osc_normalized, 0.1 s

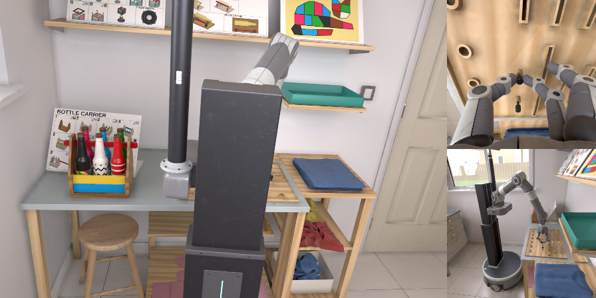R 582 -140 54, 6 -2 -100, 99 13 5, 9, tips 0 -21 176, 30 57 178, 0 11 178, -30 57 178. Base. Camera -971 51 814, 92 -2 -38, 1 -100 9

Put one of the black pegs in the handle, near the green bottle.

[0.000, 0.000, 0.032, 0.000, 0.000, 0.000, 1.00, 0.000, 0.000, 0.000, 0.000, 0.000, 0.000, 0.000, 0.000, 0.000, 0.000, 0.000, 0.000, 0.000, 0.000, 0.000]
